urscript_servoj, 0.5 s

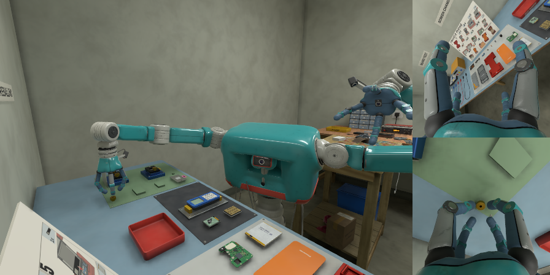R joints 99 54 -67 47 91 -102 -48, 633 -371 46, 0 0 -100, 45 89 0, 33, tips 0 -23 123, 23 0 123, 0 23 123, -23 0 123. L joints 23 93 64 132 -78 90 -53, 332 353 310, 90 -23 -38, -29 -95 -9, 126, tips 0 73 123, 73 0 123, 0 -73 123, -73 0 123. Torso joints 217. Base. Camera 986 318 370, -79 -58 -20, -59 81 -2
servoj([1.7236, 0.9373, -1.1656, 0.8259, 1.5801, -1.7842, -0.8324]) # right
rq_move(189) # right
set_thumb([0.000, -0.023, 0.123]) # right
set_index([0.023, 0.000, 0.123]) # right
set_middle([0.000, 0.023, 0.123]) # right
set_ring([-0.023, 0.000, 0.123]) # right
servoj([0.3967, 1.6214, 1.1212, 2.3035, -1.3600, 1.5696, -0.9324]) # left
rq_move(0) # left
set_thumb([0.000, 0.073, 0.123]) # left
set_index([0.073, 0.000, 0.123]) # left
set_middle([0.000, -0.073, 0.123]) # left
set_ring([-0.073, 0.000, 0.123]) # left
set_torso([0.217])
set_base([0.000, 0.000, 0.0000])

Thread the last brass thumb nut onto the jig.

servoj([1.7078, 0.9399, -1.1633, 0.8373, 1.5784, -1.7718, -0.8282]) # right
rq_move(191) # right
set_index([0.021, 0.000, 0.123]) # right
set_middle([0.000, 0.021, 0.123]) # right
set_ring([-0.022, 0.000, 0.123]) # right
servoj([0.3960, 1.6225, 1.1188, 2.3038, -1.3613, 1.5675, -0.9322]) # left
set_base([0.001, 0.000, 0.0000])
